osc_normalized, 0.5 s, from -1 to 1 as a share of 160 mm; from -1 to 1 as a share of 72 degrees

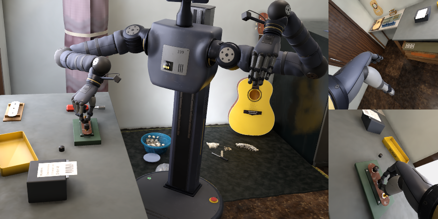R 468 -208 63, 0 0 -100, 99 -17 0, 4, tips 15 33 124, 16 60 125, 6 44 69, -10 41 61, -21 40 55. L 374 410 346, 0 0 -100, -100 0 0, 96, tips 15 12 123, 21 -106 124, 4 -106 125, -13 -107 122, -28 -104 102. Camera 1607 669 740, -83 -39 -40, -45 89 6

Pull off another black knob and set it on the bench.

[0.001, 0.001, 0.126, 0.000, 0.000, 0.000, 1.00, 0.000, 0.000, 0.000, 0.000, 0.000, 0.000, 0.001, 0.001, -0.021, 0.001, 0.006, -0.019, -0.004, -0.001, -0.012, 0.000, 0.000, 0.000, 0.000, 0.000, 0.000, -1.00, 0.000, 0.000, 0.000, 0.000, 0.000, 0.000, 0.000, 0.000, 0.000, 0.000, 0.000, 0.000, 0.000, 0.000, 0.000]
